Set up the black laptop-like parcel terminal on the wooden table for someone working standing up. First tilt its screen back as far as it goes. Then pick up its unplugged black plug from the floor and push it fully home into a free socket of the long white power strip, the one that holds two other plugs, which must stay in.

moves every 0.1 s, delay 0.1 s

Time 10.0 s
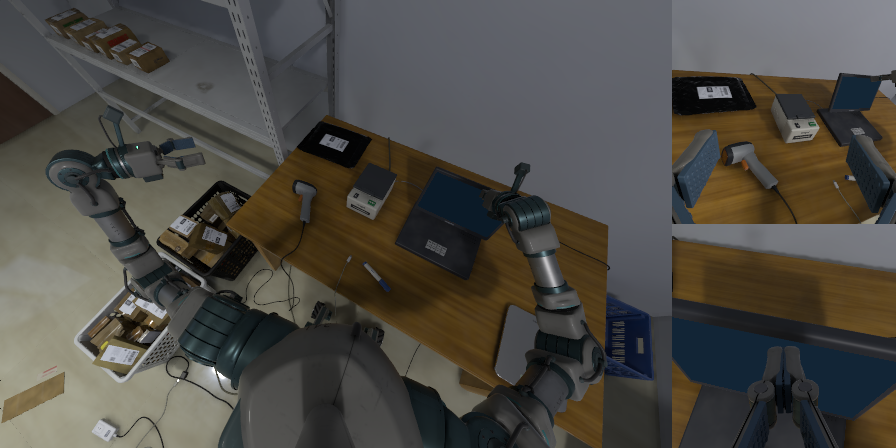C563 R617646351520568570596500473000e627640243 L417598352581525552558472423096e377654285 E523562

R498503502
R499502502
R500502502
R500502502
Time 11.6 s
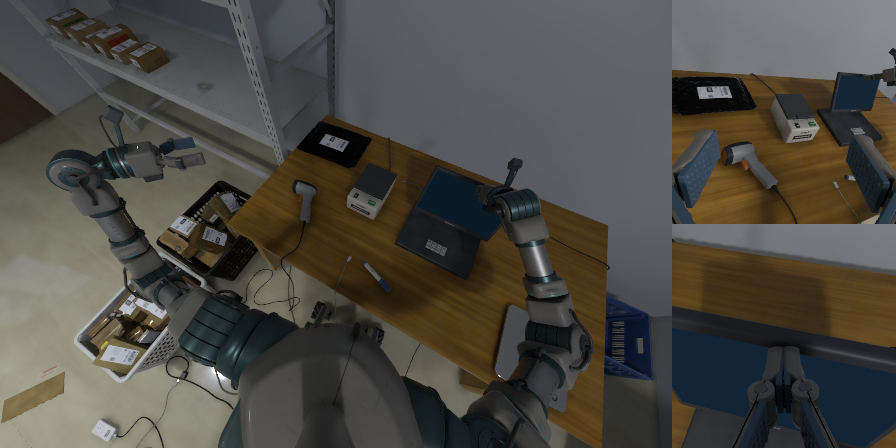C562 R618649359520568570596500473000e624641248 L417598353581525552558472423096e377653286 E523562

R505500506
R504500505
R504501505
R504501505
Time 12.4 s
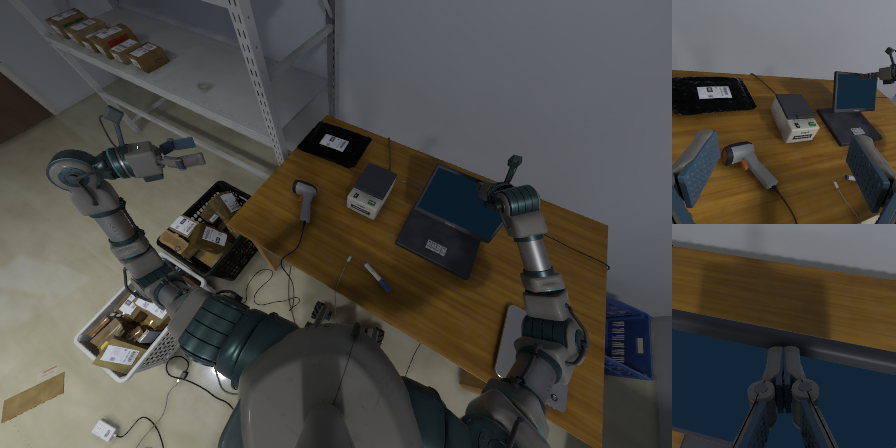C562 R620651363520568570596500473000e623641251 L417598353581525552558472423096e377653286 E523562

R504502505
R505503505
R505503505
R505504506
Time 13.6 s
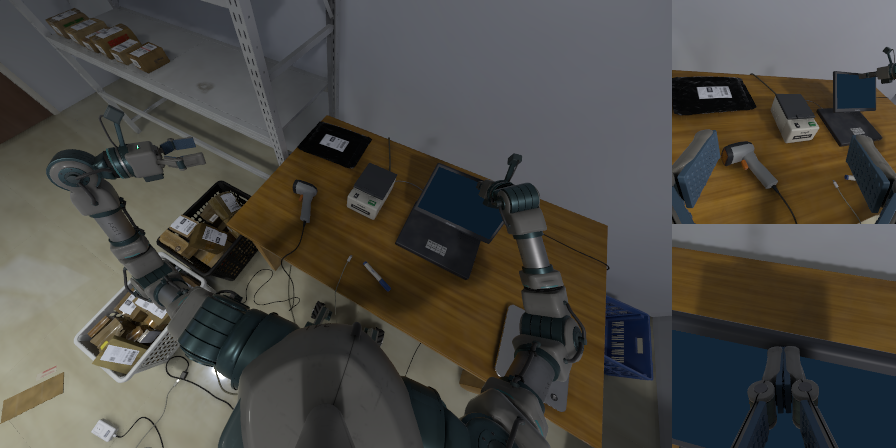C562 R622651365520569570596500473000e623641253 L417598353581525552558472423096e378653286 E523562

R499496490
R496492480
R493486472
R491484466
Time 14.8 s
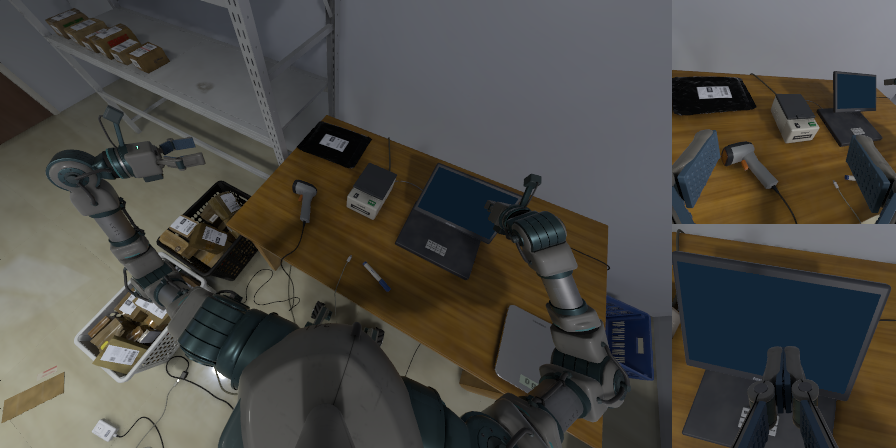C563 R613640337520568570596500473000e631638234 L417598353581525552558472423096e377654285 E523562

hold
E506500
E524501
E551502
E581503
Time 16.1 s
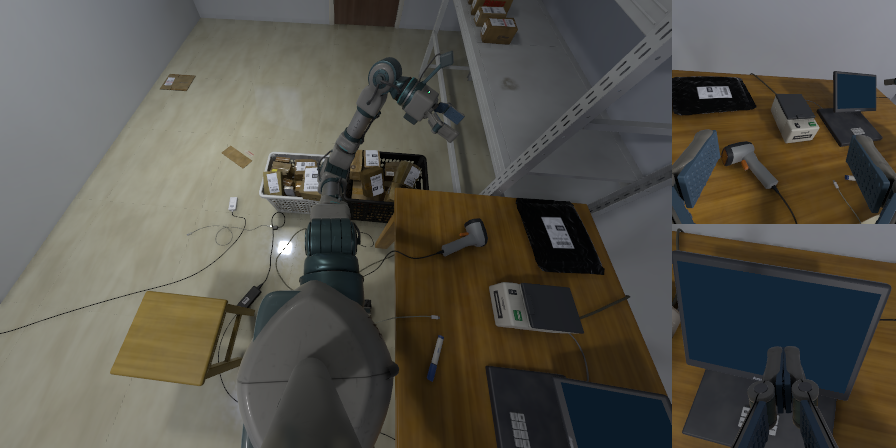C565 R636639163573568505507500400000e545638111 L583598354577525442448472419096e507653368 E593565

E584503
E552502
hold
hold
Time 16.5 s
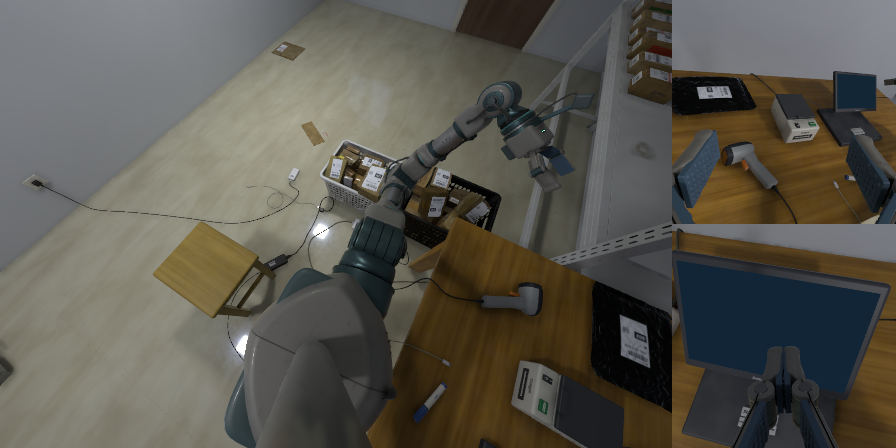C566 R603639120570568479472500404000e499637104 L620598317552525418423472443096e553653357 E613566

hold
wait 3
E499500
E489501
E468501
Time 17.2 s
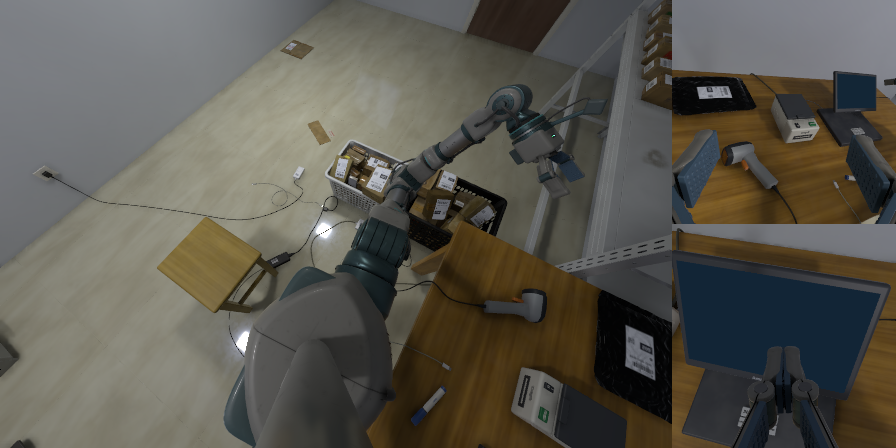C566 R601639119570568478470500404000e497637104 L621597315550525417422472444096e555653357 E614566

E439502
E408503
E380504
E359505
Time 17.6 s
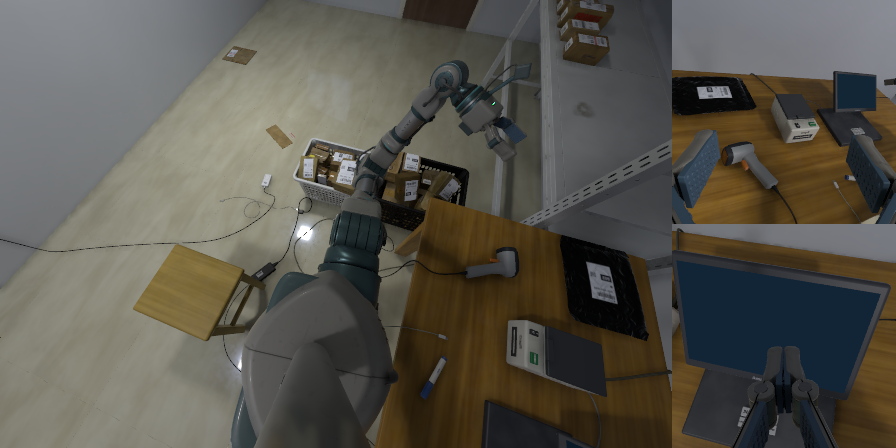C567 R629639151573568498498500400000e533637108 L594597346571525435440472425096e519652367 E598566

E345505
E340505
E344505
E357504
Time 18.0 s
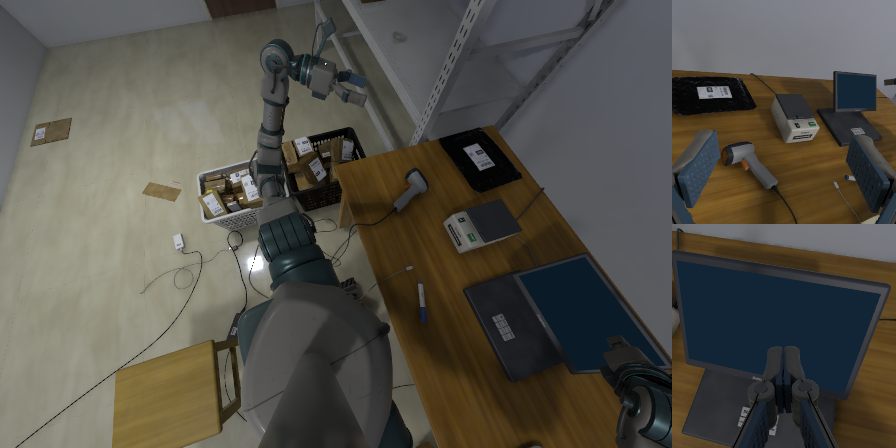C568 R653639250558568544560500420000e605637156 L505597381596525493500472404096e433652351 E560568

E377504
E404503
E437502
hold
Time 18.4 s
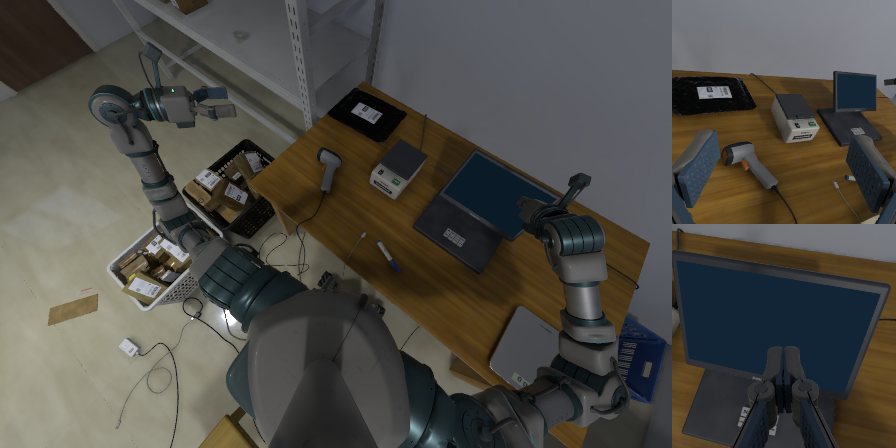C569 R626638324529568567592500461000e630637220 L432597364587525542548472417096e385652303 E530569

hold
hold
hold
hold
hold
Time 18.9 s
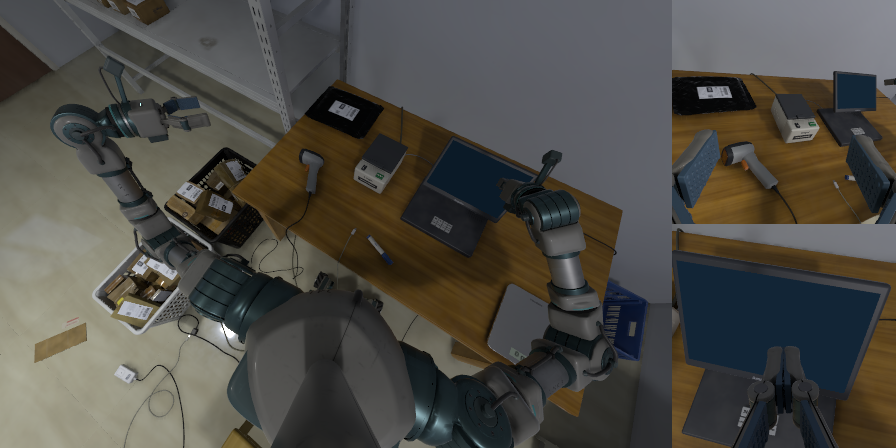C569 R619638334524568569595500468000e631637229 L423597359584525548554472421096e380652294 E526569

hold
B500500502
B498500507
B497499514
B495499521
B493499528
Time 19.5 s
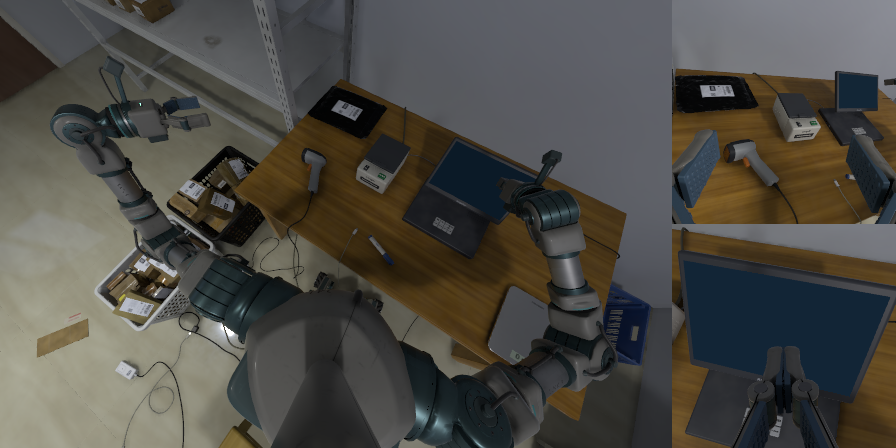C569 R619638334523569569595500468000e631637229 L422597359584525548554472421096e380652293 E526569

B492499536
B491498543
B489498548
B487497554
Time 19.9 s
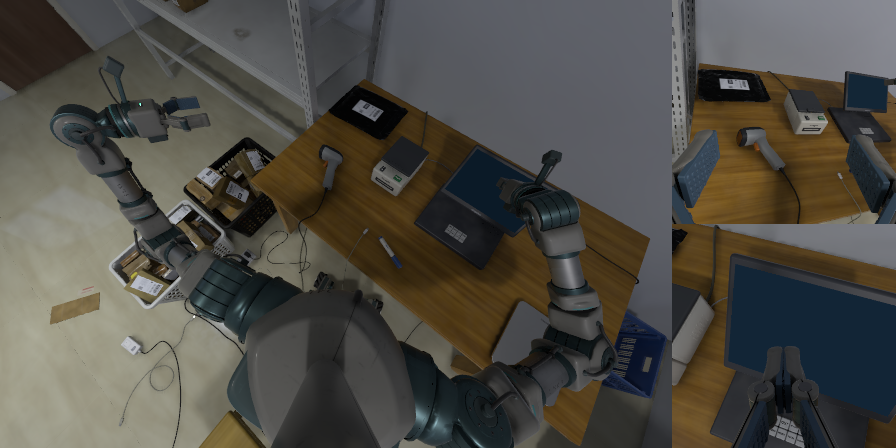C569 R619638334523568569595500468000e631637229 L422597359584525548554472421096e380652293 E526569

B486497560
B485497565
B484497569
B483496573
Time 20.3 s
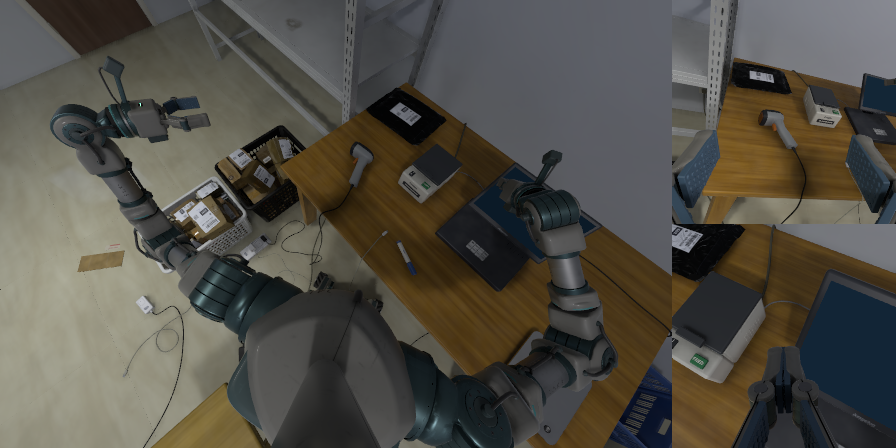C569 R619638334523569569595500468000e631637229 L423597359584525548554472421096e380652294 E526569

B483496577
B482496579
B482496581
B481495582
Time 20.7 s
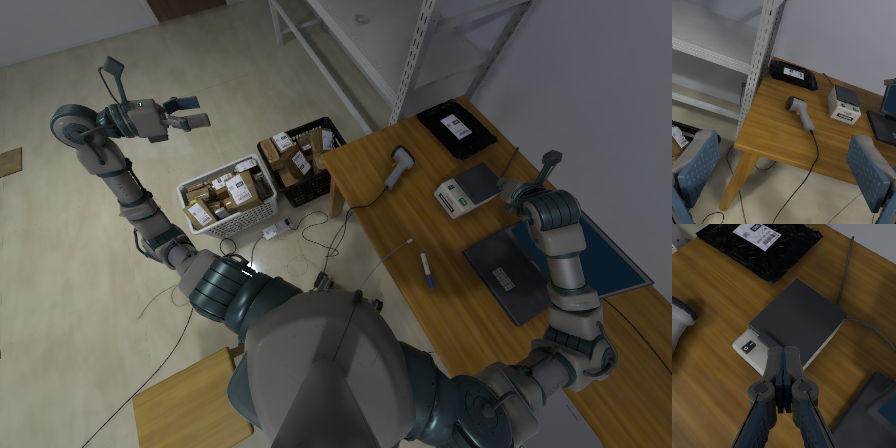C569 R619638333524569569595500468000e632637229 L423597359584525548554472421096e380652293 E526569

B481495582
B481496582
B482496582
B482496581
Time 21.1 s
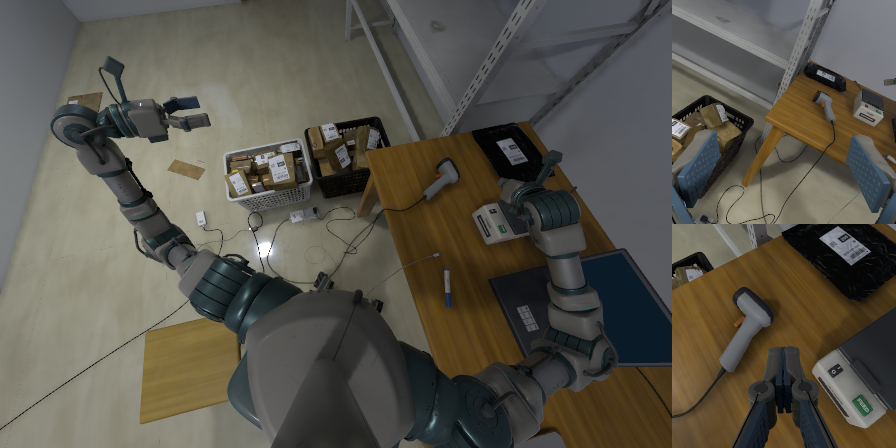C569 R619638334524569569595500468000e632637229 L423597359584525548554472421096e380652294 E526569

B482496578
B483496575
B484496572
B485496568
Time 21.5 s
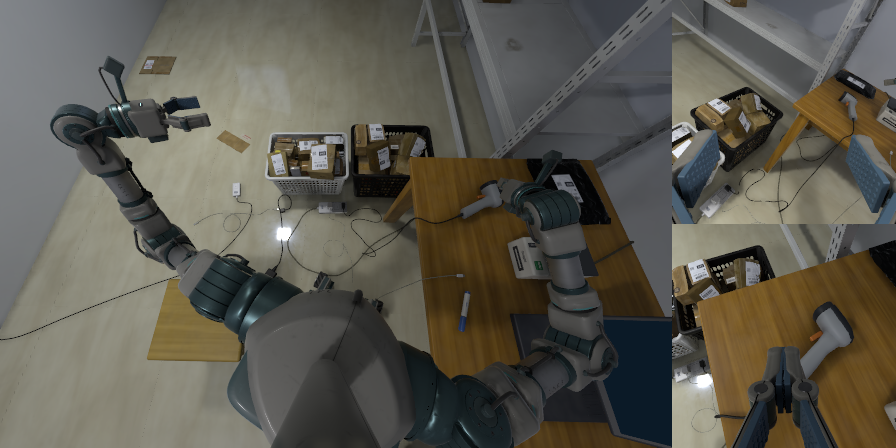C569 R619638334524569569595499468000e632637229 L423597359584525548554472421096e380652293 E526569

B485497563
B486497558
B488497553
B490498547
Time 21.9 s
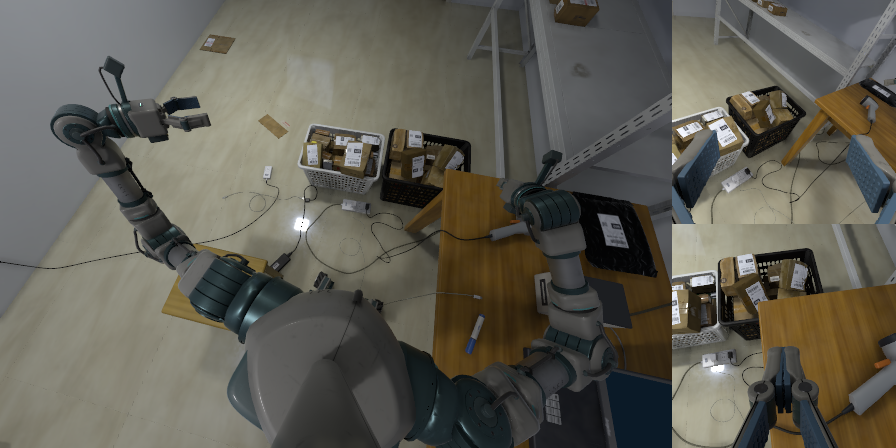C569 R619638334524569569595500468000e632637229 L423597359584525548554472421096e380652294 E526569

B491499540
B492499533
B494499527
B496499520
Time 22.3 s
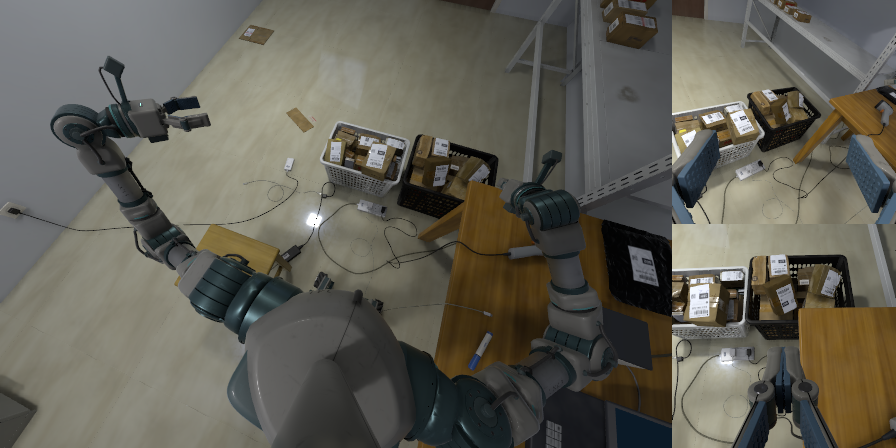C569 R619638334524569569595499468000e631637229 L423597359584525548554472421096e380652294 E526569

B497499512
B499500504
B504501500
B511503500
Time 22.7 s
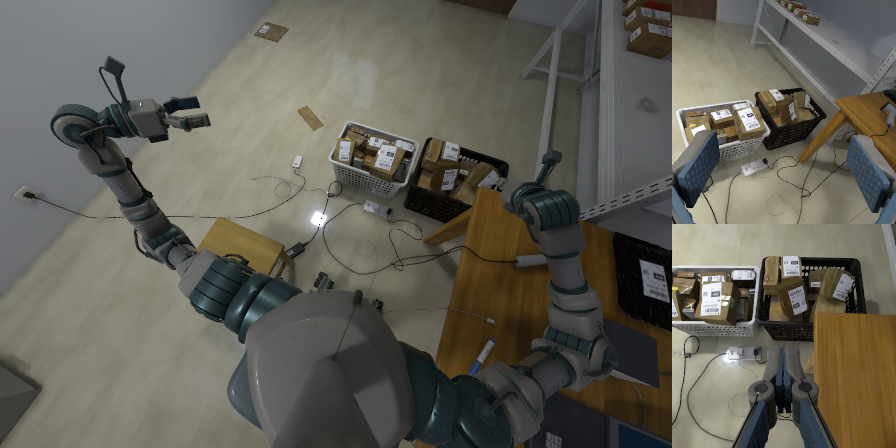C569 R619638334524568569595499468000e631637230 L423597359584525548554472421096e380652294 E526569

B519505501
B527507501
B535508501
B542510501
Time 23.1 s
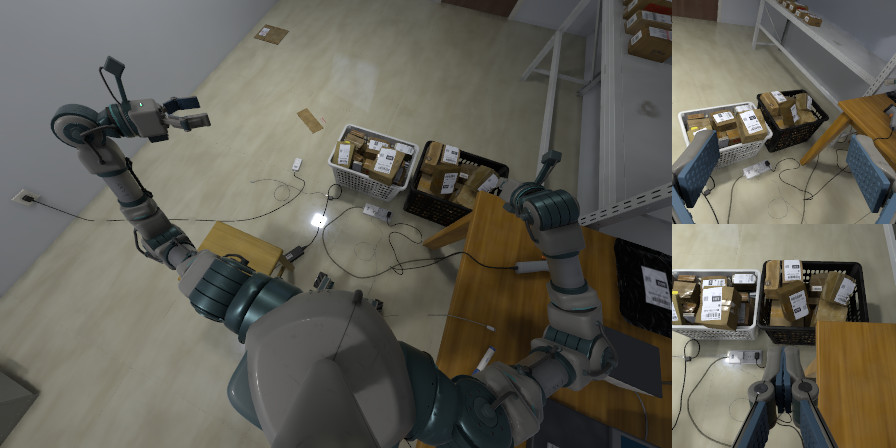C569 R619638334523568569595500468000e631637231 L422596359584525548554473421096e379652295 E526569

B548511501
B553513501
B557514502
B561515502
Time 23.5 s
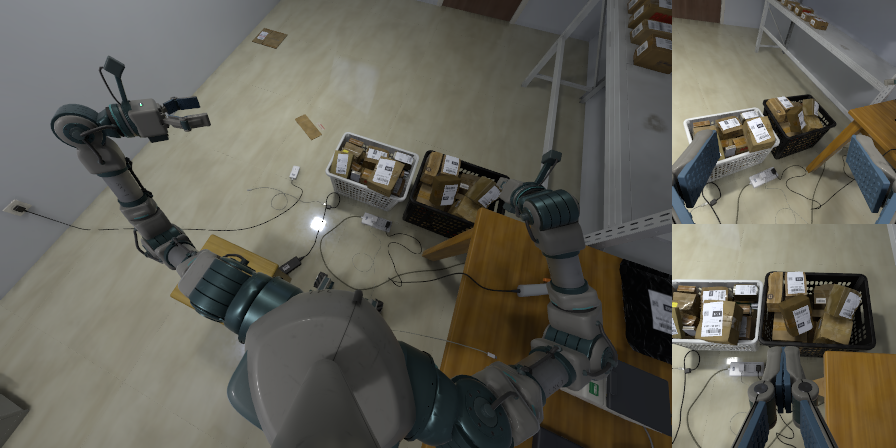C569 R619638334523568569595500468000e631637230 L422597359584525548554472421096e380652294 E526569

B565516502
B567517502
B568517502
B568516502
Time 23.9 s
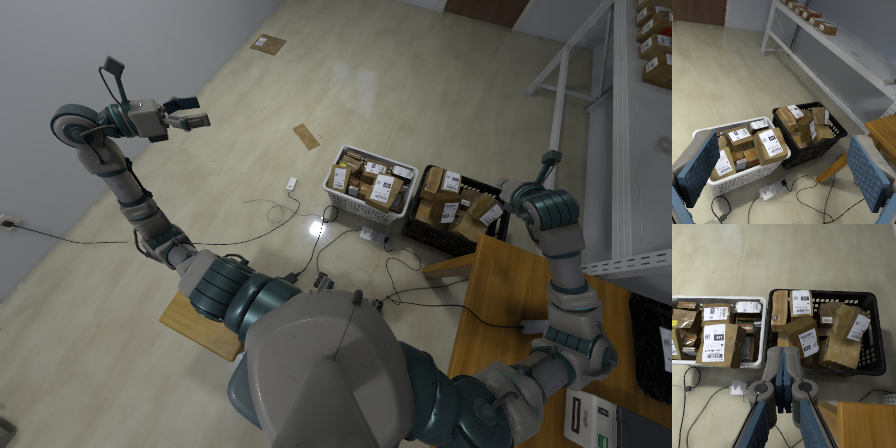C569 R618638334523568569595500468000e631637230 L422597359584525548554472421096e379652294 E526569

B567516502
B565516502
B563516502
B560515502
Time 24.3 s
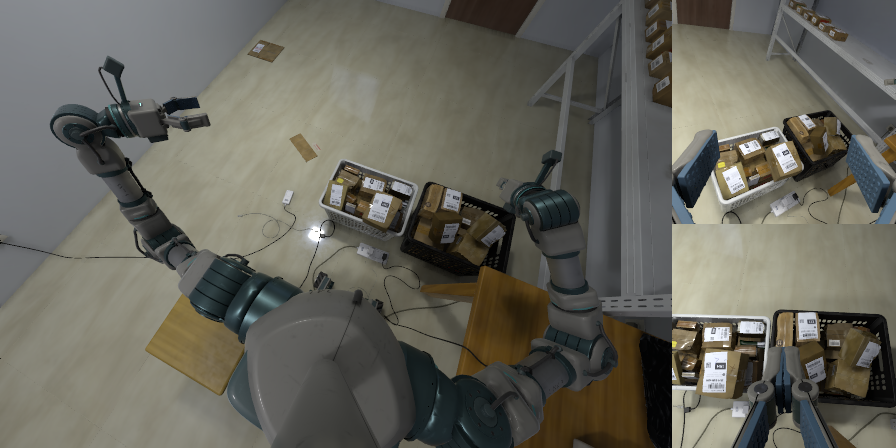C569 R619638334524569569595500468000e631637229 L422597359584525548554472421096e380652293 E526569

B555514501
B550512501
B544510501
B537509501
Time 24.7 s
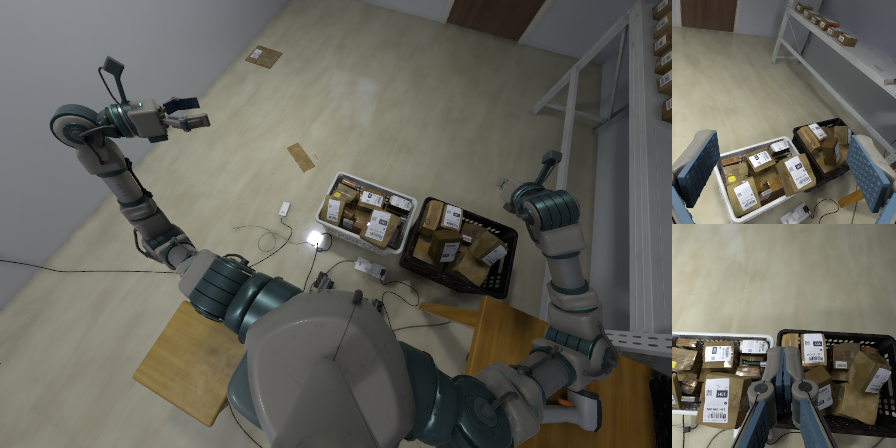C569 R619638333524569569595499468000e631637229 L423597358584525548554472421096e380652293 E526569

B530508501
B523506501
B515504501
B507502500
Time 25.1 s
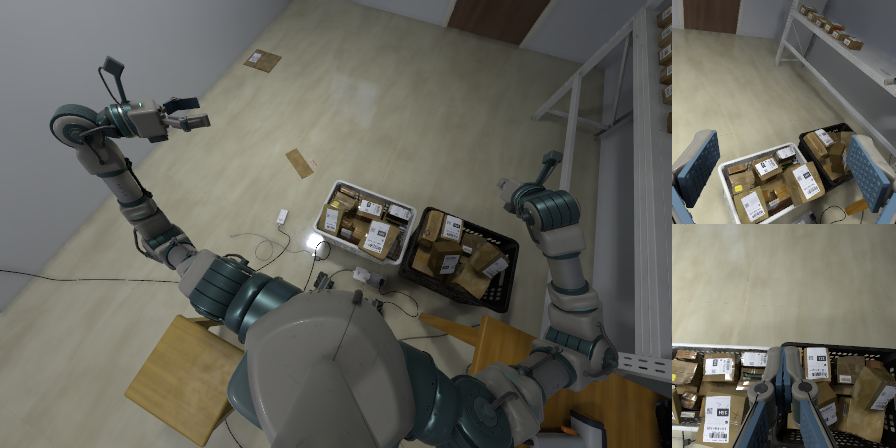C569 R619638333523569569595500468000e632637228 L423597358584525548554472421096e380652293 E526569

hold
hold
hold
hold
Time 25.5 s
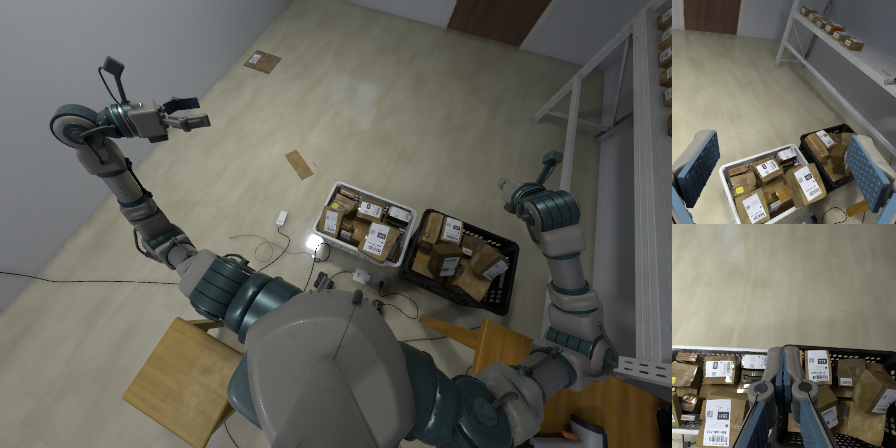C569 R619638333524568569595500468000e632637229 L423597358584525548554472421096e380652294 E526569

hold
hold
hold
hold
